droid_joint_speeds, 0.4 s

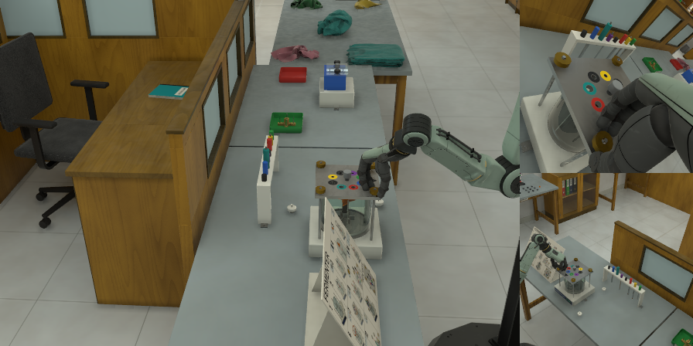R joints 12 2 126 -37 -109 52, 452 -191 233, -1 0 -100, 13 -99 0, 34, tips 19 30 149, 31 83 150, 8 83 150, -13 48 78. Torso joints 757. Base. Camera 1325 1107 1151, -32 -81 -49, -92 39 -3

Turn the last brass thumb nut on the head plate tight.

[0.46, -0.24, 0.26, 0.96, 0.61, -1.39, 0.71, 0.000, 0.000, 0.000, 0.000, 0.000, 0.000, 0.000, 0.000, 0.000, 0.000, 0.000, 0.000, 0.000, 0.000, 0.000, 0.000]
